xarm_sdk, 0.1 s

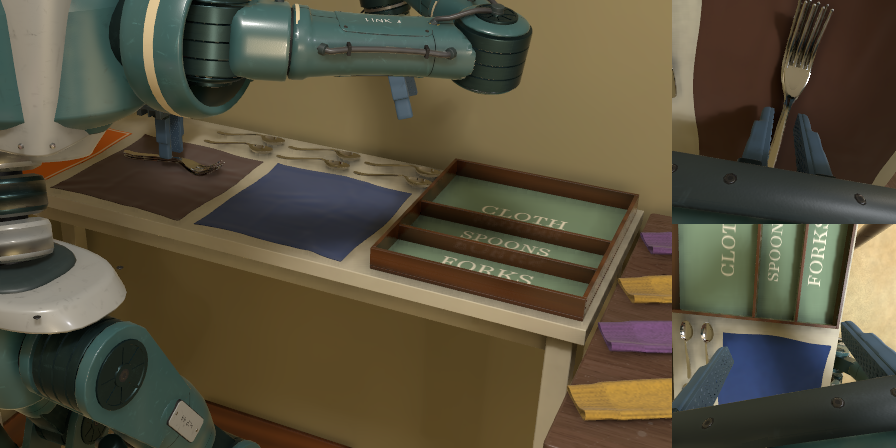R 418 -306 213, 0 -27 -96, -94 -34 10, 110. L 450 131 35, -1 0 -100, -100 -1 1, 22. Base. Camera -829 -823 719, 79 40 -46, 45 -89 1
right.set_servo_cartesian([418.1, -306.3, 213.0, 174.3, -14.4, -68.9])
right.set_gripper_position(850)
left.set_servo_cartesian([450.4, 130.9, 35.3, 179.4, 0.0, -89.3])
left.set_gripper_position(169)
base.move(0.0, 0.0, 0.0)

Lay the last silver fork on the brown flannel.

right.set_servo_cartesian([418.0, -306.3, 213.1, 174.3, -14.4, -68.9])
left.set_servo_cartesian([452.4, 133.1, 52.3, 179.4, 0.0, -89.2])
